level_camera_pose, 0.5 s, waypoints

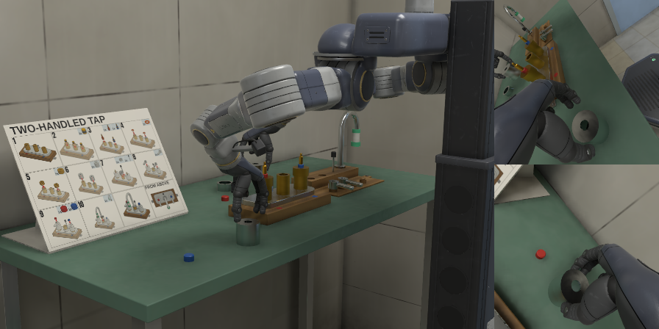R 25 394 1879, 0 100 0, -94 0 35, 47, tips 15 15 124, 24 78 126, 6 77 126, -10 40 61, -21 40 55. L 5 414 1464, 0 100 0, -58 0 -82, 68, tips 15 -5 124, 24 -88 125, 6 -88 125, -10 -40 66, -21 -39 59. Base. Camera 487, 0 20 98, 100 0 0
R506599720500600500406500535047t500500500i500500500m500500500r500500500l500500500 L501604616500600500442500418068t500500500i500500500m500500500r500500500l500500500 B500500500

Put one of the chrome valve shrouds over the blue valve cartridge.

R522576709500600500406500535033t501521496i499489499m500488497r500500497l500500498 L501603616
